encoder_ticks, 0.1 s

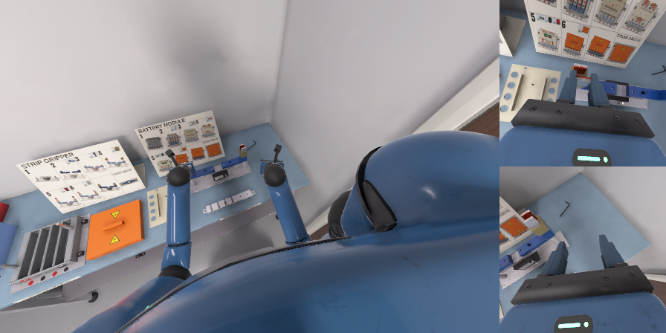R joints 2 -15 132 -19 -73 -157, 472 -299 241, 66 -33 -67, -45 -89 0, 60. L joints -19 10 103 -13 -69 -162, 624 75 222, 72 -2 -70, -3 -100 1, 25. Torso joints 824. Base. Camera 95 -29 887, 51 -22 -83, -41 -91 0
2073,1882,3549,1836,1217,257,60,1826,2162,3220,1895,1263,203,25,824,0,0,2048

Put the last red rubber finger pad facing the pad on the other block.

2074,1882,3550,1836,1217,257,60,1838,2169,3205,1902,1274,194,0,824,0,0,2048
